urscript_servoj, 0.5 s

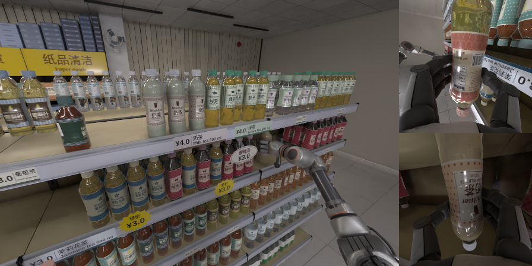R joints 19 51 23 74 -119 37 68, 675 -734 1293, 95 -26 -17, 26 96 0, 47, tips 0 -32 144, 23 32 147, 0 33 146, -23 34 146. L joints 13 60 -44 114 -36 26 -7, 488 154 1145, 36 -92 -16, 93 37 0, 49, tips 0 36 145, 23 -30 146, 0 -31 146, -23 -32 146. Torso joints 879. Base. Camera 134 -44 1649, 83 -44 -35, -47 -88 0
servoj([0.3312, 0.8982, 0.4066, 1.2983, -2.0766, 0.6374, 1.1904]) # right
rq_move(159) # right
set_thumb([0.000, -0.032, 0.144]) # right
set_index([0.023, 0.032, 0.147]) # right
set_middle([0.000, 0.033, 0.146]) # right
set_ring([-0.023, 0.034, 0.146]) # right
servoj([0.2289, 1.0500, -0.7685, 1.9817, -0.6357, 0.4460, -0.1208]) # left
rq_move(156) # left
set_thumb([0.000, 0.036, 0.145]) # left
set_index([0.023, -0.030, 0.146]) # left
set_middle([0.000, -0.031, 0.146]) # left
set_ring([-0.023, -0.032, 0.146]) # left
set_torso([0.879])
set_base([0.000, 0.000, 0.0000])

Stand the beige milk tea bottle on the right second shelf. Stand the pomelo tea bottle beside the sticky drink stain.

servoj([0.3187, 0.8944, 0.4123, 1.3053, -2.0768, 0.6331, 1.1911]) # right
rq_move(189) # right
set_thumb([0.000, -0.013, 0.139]) # right
set_index([0.023, 0.018, 0.143]) # right
set_middle([0.000, 0.022, 0.144]) # right
set_ring([-0.023, 0.023, 0.144]) # right
servoj([0.2251, 1.0524, -0.7650, 1.9857, -0.6344, 0.4452, -0.1224]) # left
rq_move(186) # left
set_thumb([0.000, 0.012, 0.138]) # left
set_index([0.023, -0.017, 0.144]) # left
set_middle([0.000, -0.018, 0.144]) # left
set_ring([-0.023, -0.019, 0.143]) # left
set_base([0.000, 0.000, -0.0002])
